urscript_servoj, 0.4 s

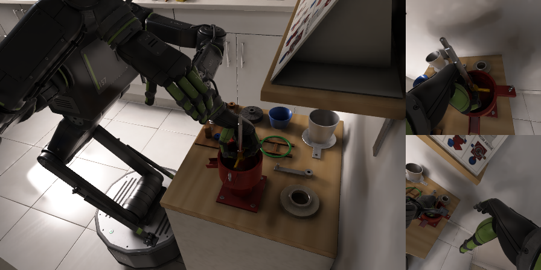R joints 116 54 -75 105 -95 97 -130, 467 -241 393, 0 0 -100, 100 0 0, 96, tips 15 -12 123, 21 106 124, 4 106 125, -13 107 122, -28 104 102. L joints 80 2 -83 84 40 -86 114, 546 -114 138, 13 -36 -92, -90 -43 4, 10, tips 18 -28 107, 18 -62 109, 6 -44 68, -10 -42 60, -21 -41 55. Torso joints 342. Base. Camera 687 -588 686, -34 66 -68, 92 37 -10
servoj([2.0178, 0.9441, -1.3139, 1.8396, -1.6583, 1.6930, -2.2659]) # right
rq_move(0) # right
set_thumb([0.015, -0.012, 0.123]) # right
set_index([0.021, 0.106, 0.124]) # right
set_middle([0.004, 0.106, 0.125]) # right
set_ring([-0.013, 0.107, 0.122]) # right
set_little([-0.028, 0.104, 0.102]) # right
servoj([1.3928, 0.0365, -1.4547, 1.4688, 0.6925, -1.5057, 1.9878]) # left
rq_move(230) # left
set_thumb([0.018, -0.028, 0.107]) # left
set_index([0.018, -0.062, 0.109]) # left
set_middle([0.006, -0.044, 0.068]) # left
set_ring([-0.010, -0.042, 0.060]) # left
set_little([-0.021, -0.041, 0.055]) # left
set_torso([0.342])
set_base([0.000, 0.000, 0.0000])

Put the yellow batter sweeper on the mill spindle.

servoj([1.3916, 0.0352, -1.4553, 1.4661, 0.6913, -1.5040, 1.9873]) # left
rq_move(206) # left
set_thumb([0.017, -0.022, 0.107]) # left
set_index([0.017, -0.069, 0.108]) # left
set_middle([0.006, -0.044, 0.069]) # left
set_ring([-0.010, -0.042, 0.061]) # left
set_little([-0.021, -0.040, 0.055]) # left
set_base([0.000, 0.000, -0.0001])
